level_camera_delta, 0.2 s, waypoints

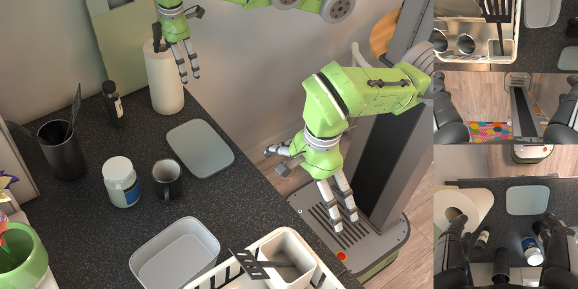R -111 796 943, 0 100 0, 55 0 -83, 126, tips 18 -74 147, 18 74 147, -18 74 147, -18 -74 147. L 170 725 486, 0 100 0, -55 0 83, 126, tips 18 101 127, 18 -102 129, -18 -102 129, -18 102 129. Camera 1056, 0 77 63, 100 0 0

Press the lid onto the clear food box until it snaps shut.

R519509499500500500500 L488507519500489500500t500488510i500513508m500513508r500487508
